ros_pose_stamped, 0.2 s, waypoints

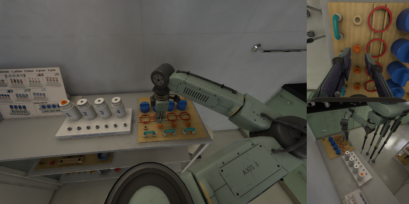R 560 -69 111, 0 1 -100, 100 0 0, 30. Base. Head -5 45. Camera 237 -7 549, 71 -6 -71, -9 -100 0
pose: {position: {x: 0.5598, y: -0.0686, z: 0.1112}, orientation: {x: -0.706, y: -0.708, z: -0.002, w: 0.002}}
gripper: {position: 0.0301}
base: {forward: 0.0000, left: 0.0000, turn_left: 0.000}
head: {pan: -0.087, tilt: 0.784}

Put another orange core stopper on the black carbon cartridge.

pose: {position: {x: 0.5595, y: -0.0726, z: 0.0952}, orientation: {x: -0.705, y: -0.709, z: 0.001, w: -0.001}}
base: {forward: 0.0001, left: 0.0004, turn_left: 0.000}
